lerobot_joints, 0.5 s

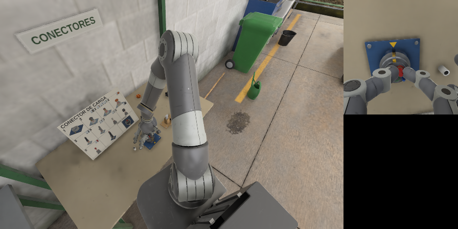R joints 29 46 24 123 -43 23 -83, 478 -27 81, -2 10 -100, -19 98 10, 4, tips 0 -15 175, 30 95 176, 0 12 178, -30 95 176. Torso joints 902. Base. Camera 1 115 943, 50 -34 -80, -57 -82 0
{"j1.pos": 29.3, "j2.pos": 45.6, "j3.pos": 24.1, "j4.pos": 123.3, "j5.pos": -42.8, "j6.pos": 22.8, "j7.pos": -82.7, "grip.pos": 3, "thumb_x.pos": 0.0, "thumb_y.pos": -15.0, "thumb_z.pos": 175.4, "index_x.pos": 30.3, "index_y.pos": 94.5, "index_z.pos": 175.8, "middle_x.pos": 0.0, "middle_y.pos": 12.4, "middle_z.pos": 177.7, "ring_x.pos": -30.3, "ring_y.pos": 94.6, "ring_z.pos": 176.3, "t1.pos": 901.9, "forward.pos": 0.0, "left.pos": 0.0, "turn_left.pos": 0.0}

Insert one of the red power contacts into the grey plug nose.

{"j1.pos": 29.3, "j2.pos": 45.6, "j3.pos": 24.1, "j4.pos": 123.3, "j5.pos": -42.8, "j6.pos": 22.8, "j7.pos": -82.7, "grip.pos": 13, "thumb_x.pos": 0.0, "thumb_y.pos": -24.7, "thumb_z.pos": 175.5, "index_x.pos": 30.3, "index_y.pos": 103.5, "index_z.pos": 171.8, "middle_x.pos": 0.0, "middle_y.pos": 22.4, "middle_z.pos": 178.1, "ring_x.pos": -30.3, "ring_y.pos": 103.6, "ring_z.pos": 172.3, "t1.pos": 901.9, "forward.pos": 0.0, "left.pos": 0.0, "turn_left.pos": 0.0}
